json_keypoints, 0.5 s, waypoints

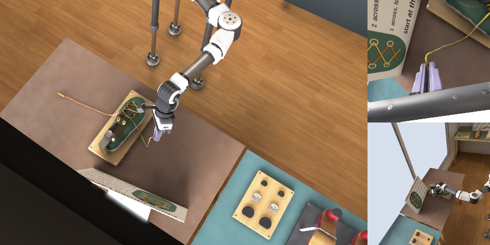R 866 270 163, 46 6 -89, -67 -64 -39, 6. Base. Camera 1322 504 1699, -34 -10 -93, -48 87 8
{"arm": {"points": [810.8, 262.9, 269.4, 874.2, 278.3, 167.8, 857.0, 261.9, 157.9]}, "base": [0.0, 0.0, 0.000]}

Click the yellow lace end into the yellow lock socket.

{"arm": {"points": [778.6, 216.2, 254.5, 857.4, 212.8, 163.5, 851.3, 193.7, 161.1]}, "base": [-0.1, 0.0, 0.000]}
